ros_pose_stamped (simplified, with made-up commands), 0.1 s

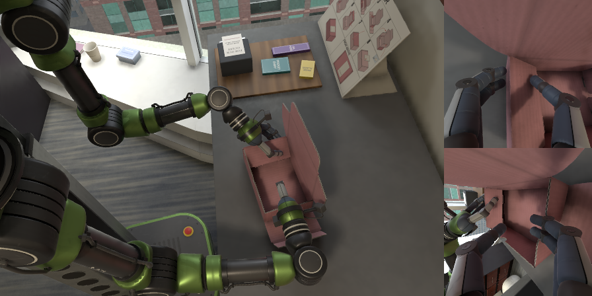R 519 -80 889, 14 76 -63, 17 -65 -74, 39, tips 0 -28 146, 12 28 147, -12 28 147. L 553 101 860, 66 -17 -73, -10 -99 13, 39, tips 0 29 145, 12 -27 147, -12 -28 146. Base. Camera 358 -464 1789, 2 55 -84, 97 -22 -11
right_pose: {position: {x: 0.5192, y: -0.0801, z: 0.8888}, orientation: {x: -0.902, y: -0.048, z: -0.101, w: 0.418}}
right_gripper: {position: 0.0392}
right_thumb: {thumb_x: 0.0000, thumb_y: -0.0285, thumb_z: 0.1455}
right_index: {index_x: 0.0115, index_y: 0.0280, index_z: 0.1466}
right_middle: {middle_x: -0.0115, middle_y: 0.0276, middle_z: 0.1467}
left_pose: {position: {x: 0.5526, y: 0.1006, z: 0.8597}, orientation: {x: 0.930, y: -0.024, z: 0.359, w: 0.082}}
left_gripper: {position: 0.0393}
left_thumb: {thumb_x: 0.0000, thumb_y: 0.0290, thumb_z: 0.1453}
left_index: {index_x: 0.0115, index_y: -0.0270, index_z: 0.1471}
left_middle: {middle_x: -0.0115, middle_y: -0.0277, middle_z: 0.1462}
base: {forward: 0.0000, left: 0.0000, turn_left: 0.000}

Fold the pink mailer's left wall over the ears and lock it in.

right_pose: {position: {x: 0.5168, y: -0.0787, z: 0.8806}, orientation: {x: -0.899, y: -0.045, z: -0.096, w: 0.424}}
right_gripper: {position: 0.0529}
right_thumb: {thumb_x: 0.0000, thumb_y: -0.0287, thumb_z: 0.1456}
right_index: {index_x: 0.0115, index_y: 0.0356, index_z: 0.1474}
right_middle: {middle_x: -0.0115, middle_y: 0.0469, middle_z: 0.1479}
left_pose: {position: {x: 0.5552, y: 0.1044, z: 0.8479}, orientation: {x: 0.910, y: 0.009, z: 0.414, w: -0.003}}
left_gripper: {position: 0.0388}
left_thumb: {thumb_x: 0.0000, thumb_y: 0.0285, thumb_z: 0.1448}
left_index: {index_x: 0.0115, index_y: -0.0280, index_z: 0.1469}
left_middle: {middle_x: -0.0115, middle_y: -0.0279, middle_z: 0.1461}
